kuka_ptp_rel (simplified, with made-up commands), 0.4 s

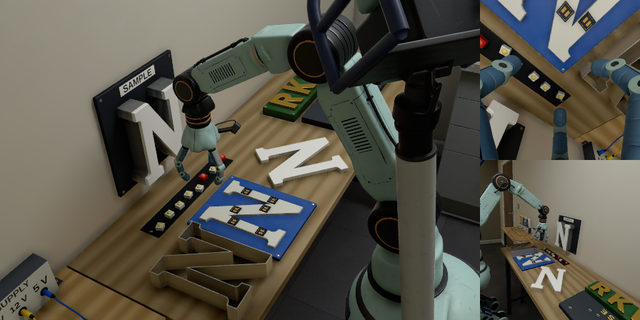R joints 10 16 97 2 58 -109, 464 -83 1012, 0 0 -100, -13 99 0, 83, tips 0 -56 147, 41 23 147, -41 23 147. Torso joints 248. Base. Camera -49 793 1798, 34 -72 -60, -92 -39 -5

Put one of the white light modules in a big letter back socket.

PTP_REL {A1 -0.54, A2 12.82, A3 -9.45, A4 0.03, A5 -3.43, A6 -3.11}
GRIP(53.7)
SET_thumb({thumb_x 0.0, thumb_y 13.5, thumb_z 0.0})
SET_index({index_x -8.6, index_y -4.6, index_z 0.1})
SET_middle({middle_x 8.6, middle_y -4.5, middle_z 0.1})
